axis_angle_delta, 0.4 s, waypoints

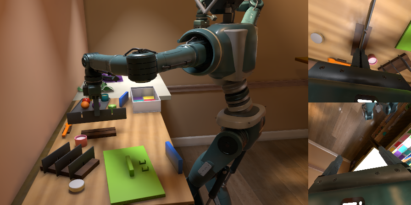R 296 -293 1160, 0 0 -100, 0 100 0, 110. L 364 474 952, 0 0 -100, -75 66 0, 3. Base. Camera -430 1154 1332, 57 -76 -32, -81 -59 -2

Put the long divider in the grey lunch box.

left position: 1.3 -5.8 3.1; rotation: 0.00 -0.01 1.00 12.1; gripper: 0.0
base: 0.0 0.0 0.0
